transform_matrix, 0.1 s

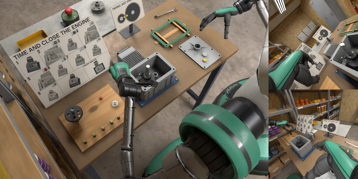R 370 -306 1128, -30 64 -71, 91 42 0, 96, tips 15 -12 123, 21 106 124, 4 106 125, -13 107 122, -28 104 102. L 475 164 1082, 37 -3 -93, -83 43 -35, 24, tips 15 -20 125, 15 -75 125, 6 -43 74, -10 -40 66, -21 -40 59. Base. Camera 5 471 1926, 39 -32 -87, -63 -78 0
right matrix: -0.294 0.907 -0.300 0.370 0.641 0.421 0.642 -0.306 0.709 -0.003 -0.705 1.128; gripper: 0.096; thumb: 0.015 -0.012 0.123; index: 0.021 0.106 0.124; middle: 0.004 0.106 0.125; ring: -0.013 0.107 0.122; little: -0.028 0.104 0.102
left matrix: -0.411 -0.832 0.373 0.475 -0.902 0.430 -0.034 0.164 -0.132 -0.351 -0.927 1.082; gripper: 0.024; thumb: 0.015 -0.020 0.125; index: 0.015 -0.075 0.125; middle: 0.006 -0.043 0.074; ring: -0.010 -0.040 0.066; little: -0.021 -0.040 0.059
base: 0.000 0.000 0.000

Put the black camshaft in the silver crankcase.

right matrix: -0.295 0.907 -0.301 0.370 0.641 0.421 0.642 -0.306 0.708 -0.004 -0.706 1.128
left matrix: -0.378 -0.812 0.444 0.483 -0.908 0.420 -0.005 0.211 -0.182 -0.405 -0.896 1.076; gripper: 0.020; thumb: 0.015 -0.022 0.124; index: 0.015 -0.071 0.125; middle: 0.006 -0.044 0.074; ring: -0.010 -0.040 0.065
